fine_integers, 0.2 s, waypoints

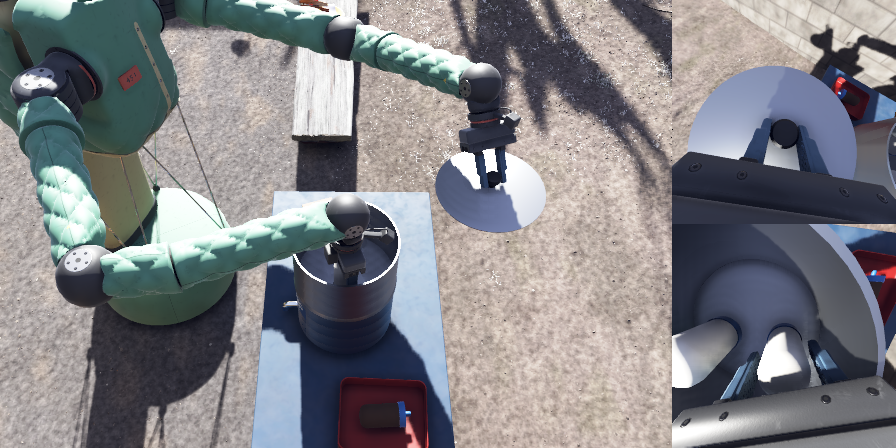R 877 -321 944, -1 0 -100, 66 -75 -1, 64. L 1112 -47 1075, 41 -47 -78, -75 -66 0, 33. Base. Camera 1163 -1043 2144, -24 56 -80, 92 39 0
87687,-32120,94358,-29320,-11122,97,6368,111158,-4744,107459,24936,-11222,8646,3321,0,0,0

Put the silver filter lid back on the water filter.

87696,-32047,94262,-25916,-17662,120,6368,111119,-4723,107447,24918,-11204,8657,2142,-6,-1,1
